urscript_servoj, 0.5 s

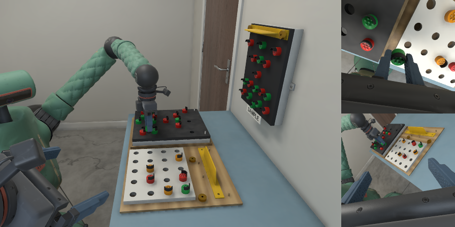R joints 64 101 -24 104 153 -77 -15, 493 -567 310, 43 81 -40, 73 -57 -37, 110. L joints 134 24 -106 106 -51 83 -94, 615 -51 125, 0 -1 -100, 21 -98 1, 26. Torso joints 271. Base. Camera 617 -887 561, 9 91 -41, 99 -10 1
servoj([1.1210, 1.7600, -0.4245, 1.8169, 2.6780, -1.3440, -0.2646]) # right
rq_move(0) # right
servoj([2.3418, 0.4145, -1.8528, 1.8490, -0.8886, 1.4477, -1.6390]) # left
rq_move(194) # left
set_torso([0.271])
set_base([0.000, 0.000, 0.0000])

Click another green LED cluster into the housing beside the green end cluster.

servoj([1.1201, 1.7587, -0.4237, 1.8136, 2.6773, -1.3466, -0.2648]) # right
servoj([2.3488, 0.6416, -1.8493, 2.0003, -0.9390, 1.5150, -1.8722]) # left
rq_move(222) # left
set_torso([0.270])
set_base([0.000, 0.000, 0.0004])
